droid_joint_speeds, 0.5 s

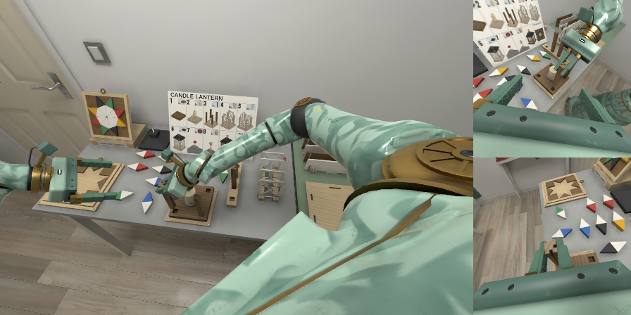R joints 65 36 -103 94 21 -25 -113, 508 -66 998, 55 56 -62, 71 -71 0, 18. L joints 62 12 -53 38 -103 94 -119, 557 44 1084, -14 -80 -58, -98 17 -1, 110. Torso joints 509. Base. Head -38 49. Camera 85 -48 1544, 52 -40 -76, -61 -79 0

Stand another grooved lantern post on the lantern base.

[-0.10, -0.05, 0.04, -0.12, -0.11, 0.07, 0.00, 1.00, 0.00, 0.00, 0.00, -0.01, 0.00, 0.00, 0.00, 0.00, 0.000, 0.000, 0.000, 0.000, 0.00, 0.00]
